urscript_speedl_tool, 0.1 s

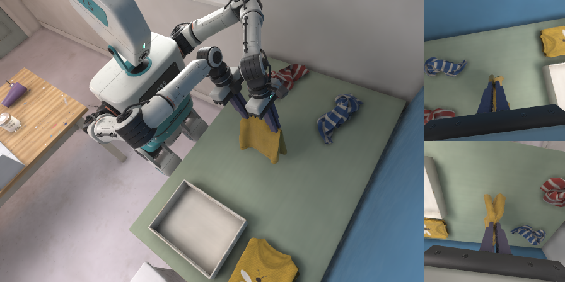R -25 752 539, 33 93 -18, 59 -5 81, 7. L 70 753 470, 23 96 -16, -59 0 -81, 8. Base. Camera 1004, -17 85 50, 98 20 0

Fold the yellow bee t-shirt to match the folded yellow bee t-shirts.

speedl(in_tool([-0.052, 0.066, 0.025, -0.11, -0.05, 0.04]), a=5) # right
rq_move(239) # right
speedl(in_tool([0.055, -0.067, 0.016, 0.11, 0.04, 0.03]), a=5) # left
rq_move(239) # left
set_base([0.000, 0.000, 0.00])
